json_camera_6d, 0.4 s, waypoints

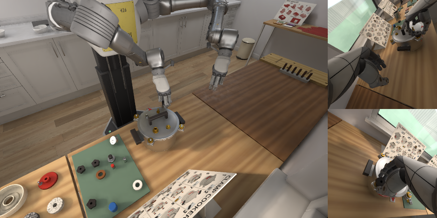R 5 -37 804, -2 70 71, 29 68 -67, 29, tips 15 27 134, 26 72 135, 7 71 135, -11 46 61. L 259 -128 800, -2 71 71, 30 -67 68, 32, tips 15 -27 135, 26 -74 136, 7 -75 136, -11 -43 71. Base. Camera 703, 2 -71 -71
{"right": {"position": [0.005, -0.037, 0.804], "rotation": [0.955, -0.198, 0.219, 0.295, 0.685, -0.667], "gripper": 0.029, "thumb": [0.015, 0.027, 0.134], "index": [0.026, 0.072, 0.135], "middle": [0.007, 0.071, 0.135], "ring": [-0.011, 0.046, 0.061]}, "left": {"position": [0.259, -0.128, 0.800], "rotation": [-0.955, -0.224, 0.193, 0.295, -0.672, 0.680], "gripper": 0.032, "thumb": [0.015, -0.027, 0.135], "index": [0.026, -0.074, 0.136], "middle": [0.007, -0.075, 0.136], "ring": [-0.011, -0.043, 0.071]}, "base": [0.000, 0.000, 0.000]}

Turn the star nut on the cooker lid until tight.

{"right": {"position": [0.006, -0.038, 0.805], "rotation": [0.957, -0.197, 0.215, 0.291, 0.682, -0.671], "gripper": 0.037, "thumb": [0.014, 0.021, 0.134], "index": [0.026, 0.079, 0.135], "middle": [0.007, 0.078, 0.135], "ring": [-0.011, 0.045, 0.063]}, "left": {"position": [0.259, -0.128, 0.800], "rotation": [-0.955, -0.224, 0.194, 0.296, -0.671, 0.680], "gripper": 0.032, "thumb": [0.014, -0.027, 0.134], "index": [0.026, -0.074, 0.136], "middle": [0.007, -0.075, 0.135], "ring": [-0.011, -0.043, 0.071]}, "base": [0.000, 0.000, 0.000]}
